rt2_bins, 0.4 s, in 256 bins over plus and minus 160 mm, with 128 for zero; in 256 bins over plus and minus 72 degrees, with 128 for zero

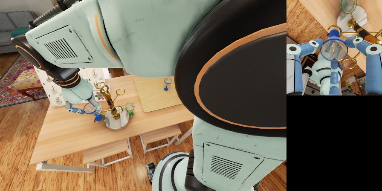R 319 341 1181, 0 1 -100, 34 -94 -1, 52, tips 0 -34 146, 30 17 146, -30 17 146. Base. Head -16 52. Camera 42 189 1550, 59 -17 -79, -27 -96 0

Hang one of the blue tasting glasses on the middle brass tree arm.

0 127 126 109 130 126 128 187 128 128 128 128 128 128 128 128 128 128 128 128 128 128
